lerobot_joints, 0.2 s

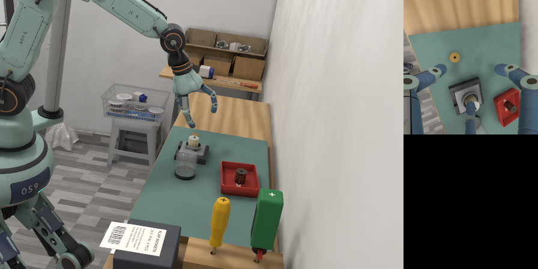R joints -36 8 103 -6 38 54, 429 312 122, 29 26 -92, 93 -30 21, 89, tips 0 -53 146, 46 26 146, -46 26 147. Torso joints 159. Base. Camera 980 -694 606, -42 80 -43, 85 51 12
{"j1.pos": -35.7, "j2.pos": 7.8, "j3.pos": 102.7, "j4.pos": -5.9, "j5.pos": 37.7, "j6.pos": 53.8, "grip.pos": 63, "thumb_x.pos": 0.0, "thumb_y.pos": -52.7, "thumb_z.pos": 146.4, "index_x.pos": 45.5, "index_y.pos": 26.3, "index_z.pos": 146.4, "middle_x.pos": -45.8, "middle_y.pos": 26.2, "middle_z.pos": 146.7, "t1.pos": 159.3, "forward.pos": 0.0, "left.pos": 0.0, "turn_left.pos": 0.0}

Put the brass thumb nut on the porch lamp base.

{"j1.pos": -38.3, "j2.pos": 13.0, "j3.pos": 95.9, "j4.pos": -6.5, "j5.pos": 47.4, "j6.pos": 53.1, "grip.pos": 63, "thumb_x.pos": 0.0, "thumb_y.pos": -52.9, "thumb_z.pos": 146.4, "index_x.pos": 45.1, "index_y.pos": 25.7, "index_z.pos": 147.2, "middle_x.pos": -46.1, "middle_y.pos": 26.3, "middle_z.pos": 146.7, "t1.pos": 159.3, "forward.pos": 0.1, "left.pos": 0.1, "turn_left.pos": 0.0}
